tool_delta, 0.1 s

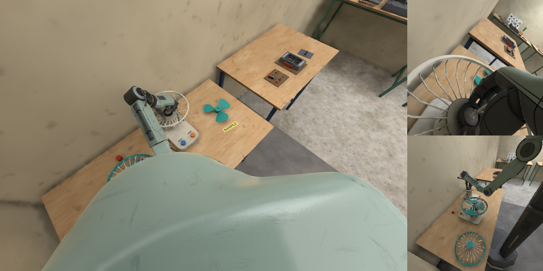R -212 737 546, 0 100 1, 77 0 64, 46, tips 21 23 149, 32 89 150, 8 88 150, -13 51 67. Base. Camera 915, 0 89 46, 100 0 0

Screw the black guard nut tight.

R499499499500500499486t500507499i499496499m500497499r500499501 B500500500
